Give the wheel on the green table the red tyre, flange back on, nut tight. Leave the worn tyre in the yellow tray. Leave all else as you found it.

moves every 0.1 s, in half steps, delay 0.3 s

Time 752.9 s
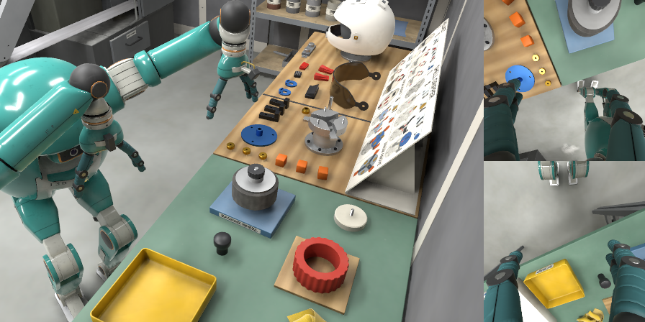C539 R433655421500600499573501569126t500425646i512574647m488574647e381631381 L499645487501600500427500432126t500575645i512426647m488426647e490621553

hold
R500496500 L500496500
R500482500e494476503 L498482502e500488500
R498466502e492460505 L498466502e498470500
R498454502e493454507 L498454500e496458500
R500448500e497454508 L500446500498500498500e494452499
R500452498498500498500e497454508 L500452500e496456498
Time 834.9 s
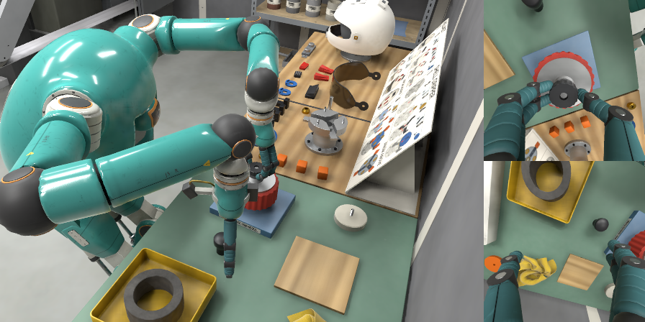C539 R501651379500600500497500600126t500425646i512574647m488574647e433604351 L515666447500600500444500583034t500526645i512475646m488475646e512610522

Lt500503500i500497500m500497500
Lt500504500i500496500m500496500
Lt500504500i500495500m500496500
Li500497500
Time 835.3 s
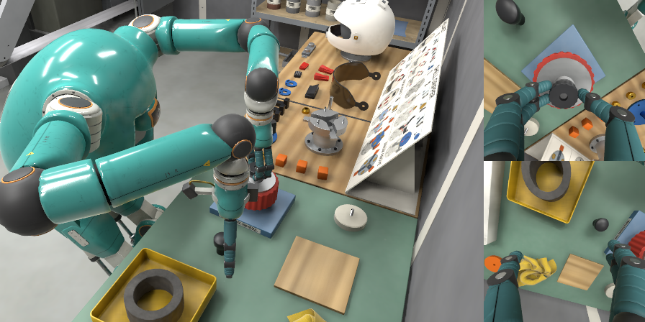C539 R501652379500600500497500600126t500425646i512574647m488574647e432604351 L515667447500600499464501593039t500529645i512473647m488472646e512611522

L500500500500494500500
L500500500500456500500
L502500500500416498500e498488496
Re500492502 L502500500500398498500
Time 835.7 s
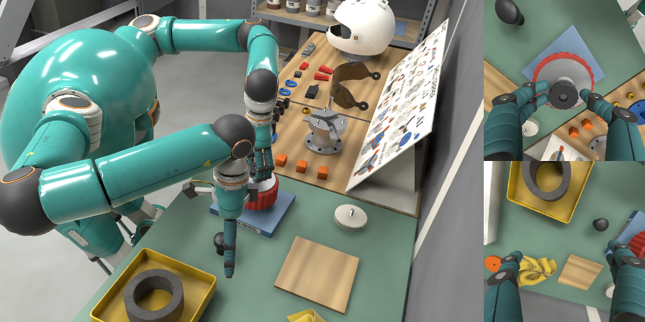C539 R501652379500600500497500600126t500425646i512574647m488574647e432604351 L515667447500600500463500593047t500533645i512469647m488469646e512611522

L500500500498394498500
L500498500498394498500
L500502502498394500500
L500498500498394498500
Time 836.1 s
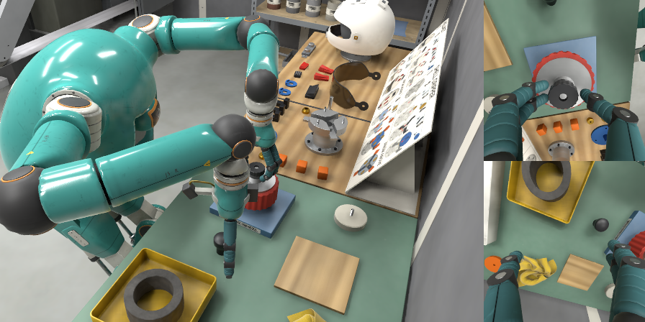C539 R501651379500600500497500600126t500425646i512574647m488574647e432604351 L515667447500600500417500555047t500533645i512469647m488468646e511609522

L500498500500394498500
L500500500500394498500
L500500500498396498500
L500498500498396498500e498484500
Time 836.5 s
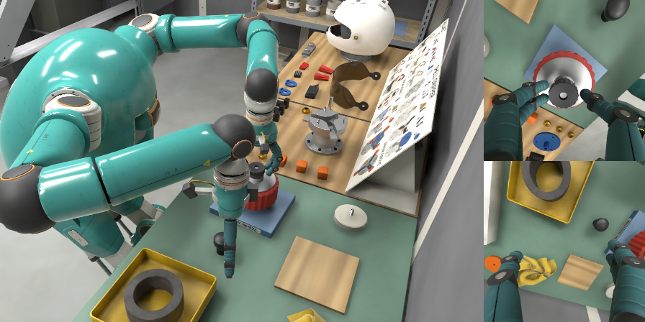C539 R501652379500600500497500600126t500425646i512574647m488574647e432603351 L515667447500600500402500479047t500533645i512469647m488468646e511607522

L500498500498394500500
L500500500498394500500
L500500500500394498500
L502500500500394498500e494482499
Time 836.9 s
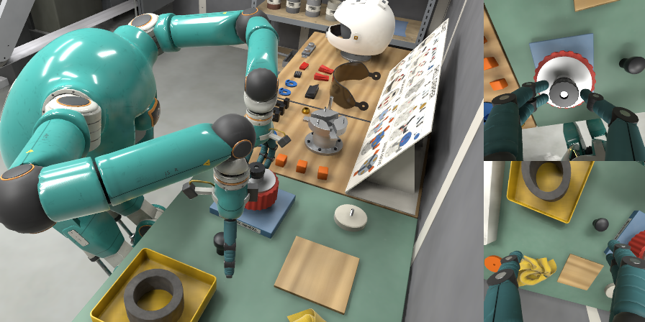C539 R501651379500600500497500600126t500425646i512574647m488574647e432603351 L515666447500600500446500416047t500533645i512469647m488468646e510605522

L500500500498394498500
L500498502498394498500
L500498500498394498500
L500500500500394500500
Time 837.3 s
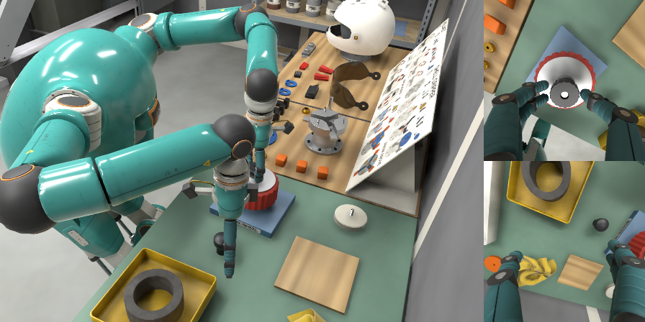C539 R501652379500600500497500600126t500425646i512574647m488574647e432604351 L515667447500600500522500403047t500533645i512469647m488468646e510602522

L500500500500394500500e492480497
L500500498498394498500
L500498500498394498500
L500500500498394500500
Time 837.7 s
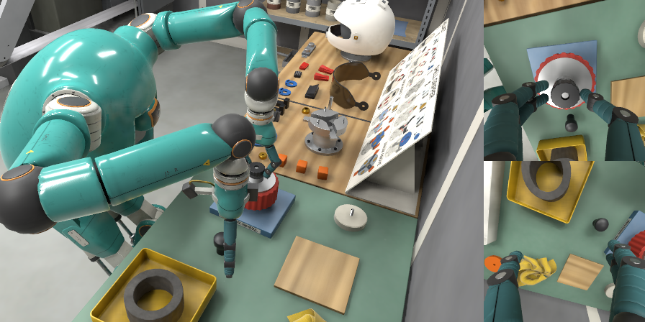C539 R501651379500600500497500600126t500425646i512574647m488574647e432604351 L515666447500600500585500448047t500533645i512469647m488468646e508598521

L502498500500396500500
L500498500500396498500
L500500500498400498500t500496500i500504500m500504500e487474493
L500500500498432500500i500505500m500505500
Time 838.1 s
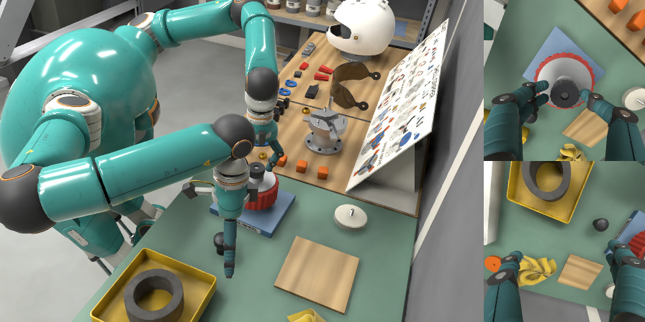C539 R501652379500600500497500600126t500425646i512574647m488574647e432603351 L515666447500600500597500524047t500533645i512469647m488468646e507594521

L500500500500466500500t500496500i500505500
L500500500500484500500t500496500i500505500m500505500
L500500500500490500500t500501500i500505500m500504500
L500500500500492500500i500500501m500504500
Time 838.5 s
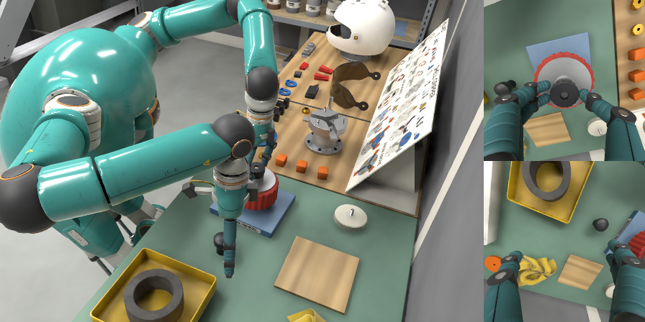C539 R501651379500600500497500600126t500425646i512574647m488574647e432603351 L515666447500600500566500575041t500530645i512472647m488472646e504590520

L500500500500502500500t500495499i500503499m500503499
L502500502500544500500t500484496i500509497m500509498
R500500500 L500500502500586500500t500477493i500516495m500514496
L500500500502606502500t500483495i500512497m500512497
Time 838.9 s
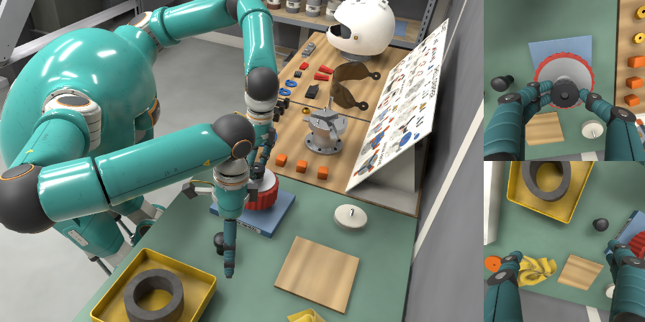C539 R501652379500600500497500600126t500425646i512574647m488574647e432603351 L515666447500600500561500579039t500530645i512474647m488474647e504589519

L498500500502610502500i500513496m500513496
L498500500502612502500
L498500500502612502500t500481494i500515496m500515496
L498500500502612500500t500479493i500517495m500516495
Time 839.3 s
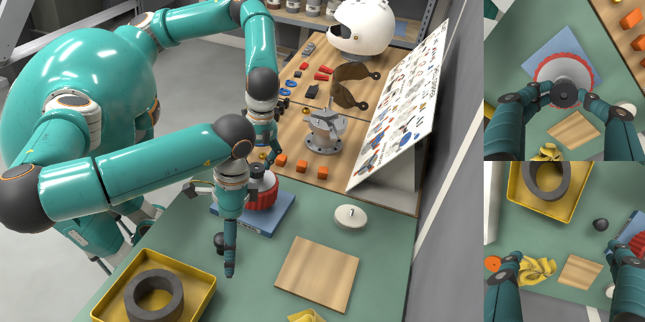C539 R501652379500600500497500600126t500425646i512574647m488574647e432603351 L515666447500600500598500518035t500527645i512475646m488475646e507594521

L498500500500612502500t500476491i500518494m500518494e507516505
L498500500502610502500
L496500500502610502500
L496500500502612502500
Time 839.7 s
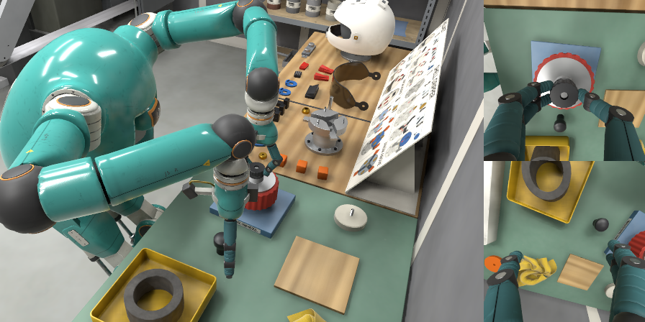C539 R501652379500600500497500600126t500425646i512574647m488574647e432603351 L515666447501600500585499448034t500527645i512476646m488475646e508597521

L496500500502612502500
L496500502502612502500e504512500
L496500502502612502500
L496500502502610502500
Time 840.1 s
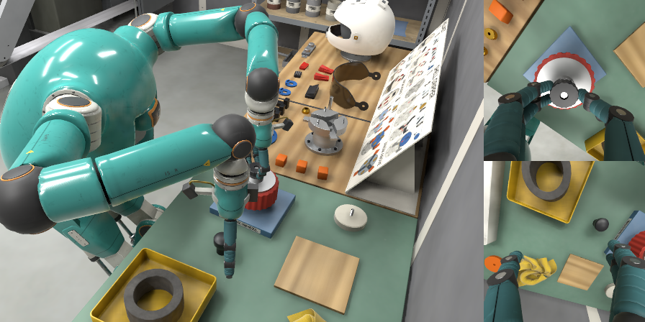C539 R501652379500600500497500600126t500425646i512574647m488574647e432604351 L515666447500600500519500402034t500527645i512476646m488475646e509601522

L496500502502610502500
L496500502502612502500
L498500502502612502500e502508498
L498500502504612502500
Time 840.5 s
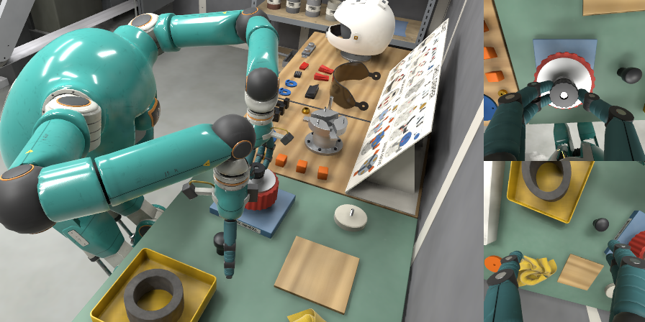C539 R501652379500600500497500600126t500425646i512574647m488574647e432603351 L515666447500600499441500419034t500527645i512476646m488475646e510604522

L498500502502610500500
L498502502502610500500
L498500502502612502500
L498500502502612502500
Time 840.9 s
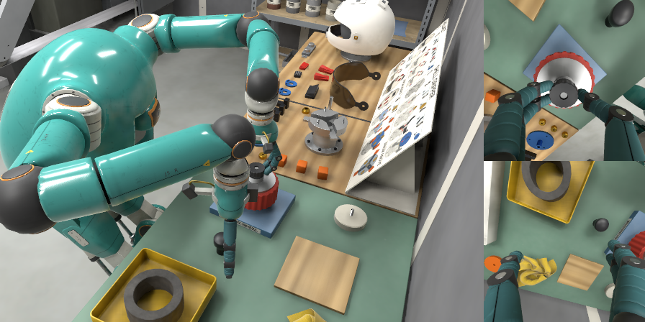C539 R501652379500600500497500600126t500425646i512574647m488574647e432603351 L515666447500600500401500490034t500526645i512476646m488475646e511607522

L498500500502610502500
L498500500502610502500e500504498
L498500500502604502500t500483495i500515496m500514496
L498500500500568500500t500494499i500505499m500505499
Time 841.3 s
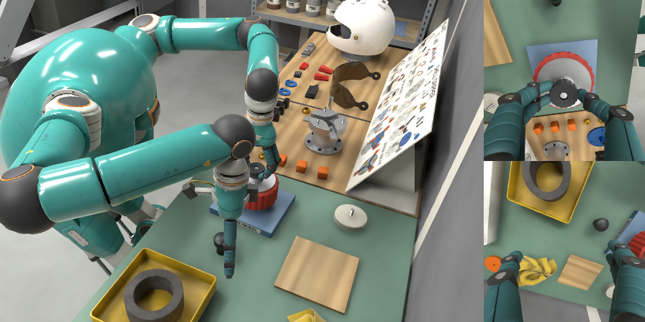C539 R501652379500600500497500600126t500425646i512574647m488574647e432603351 L515666447500600500425500567034t500526645i512475646m488475646e512610522

L498500500500530500500t500501500i500499500m500499500
Lt500502500i500498500m500498500
Lt500503500i500497500m500497500
Lt500504500i500496500m500497500
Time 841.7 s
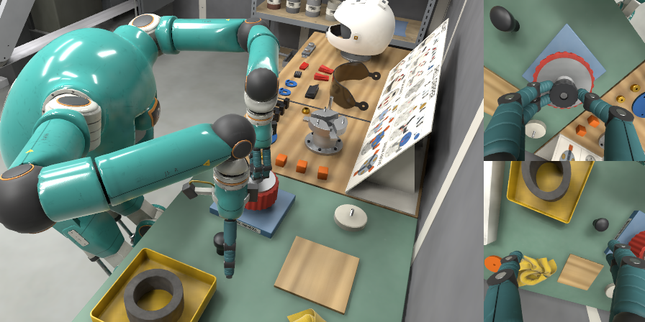C539 R501652379500600500497500600126t500425646i512574647m488574647e432603351 L515666447500600500477500597036t500527645i512475647m488474646e512611522

Lt500504500i500495500m500496500
hold
L502500500500492500500
L502500500500454500500
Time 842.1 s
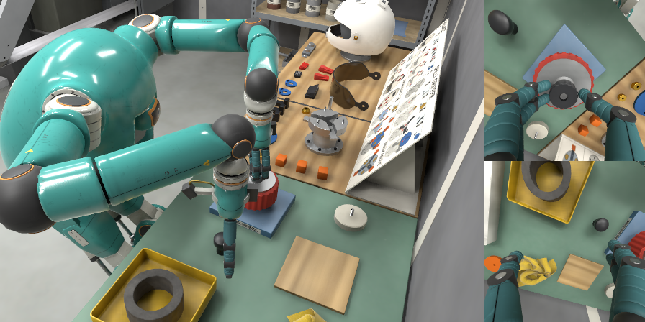C539 R501652379500600500497500600126t500425646i512574647m488574647e432603351 L515666447500600500479500598043t500531645i512471647m488470647e512611522

L500500500498414498500
L500500500498396498500
L500500500500392498500
L500500500500390498500e496482500
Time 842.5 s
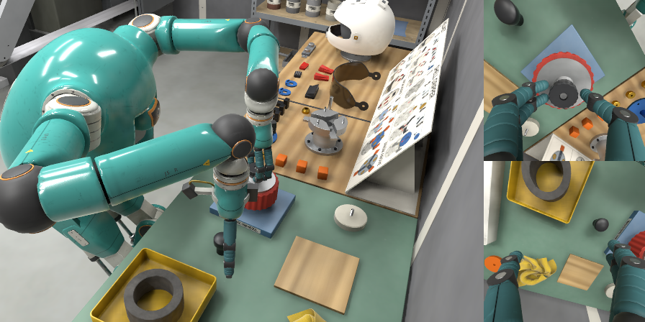C539 R501652379500600500497500600126t500425646i512574647m488574647e432603351 L515667447500600500457500590048t500533645i512468647m488468647e512611522

L500500500498390498500
L502500500498392498500
L500500500498392500500
L500498500498390498500
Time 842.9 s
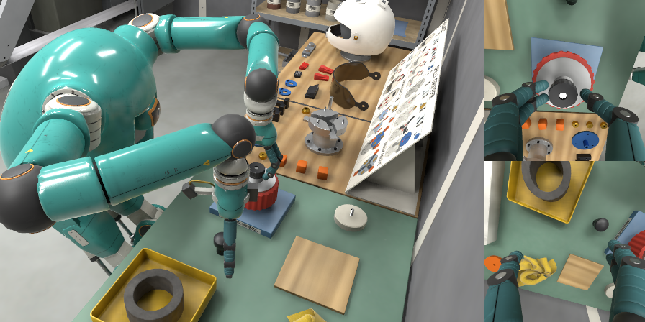C539 R501651379500600500497500600126t500425646i512574647m488574647e432603351 L515666447500600500405500530048t500533645i512468647m488468647e511609522

L500500500500390498500
L500500500500392498500
L500500500498392498500
Re500502500 L500500502498390498500e496482502
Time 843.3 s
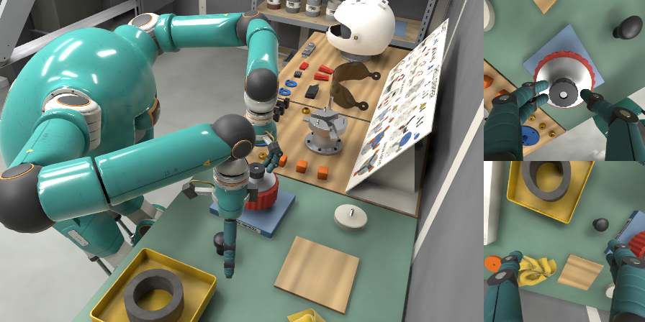C539 R501652379500600500497500600126t500425646i512574647m488574647e432603351 L515667447500600500418500443048t500533645i512468647m488468647e511606522

L500500502498390498500
L500498500498392498500
L500498498498392500500
L500500500500390500500
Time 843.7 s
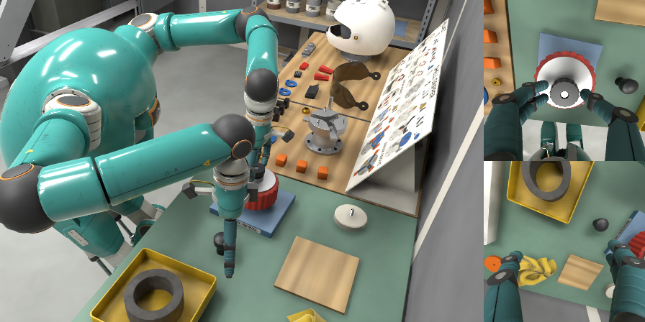C539 R501652379500600500497500600126t500425646i512574647m488574647e432603351 L515667447500600500476500403048t500533645i512468647m488468647e510604522

L500500500500390498500
L500500500498392498500e492476499
L500500500498392498500
L502500500500390498500
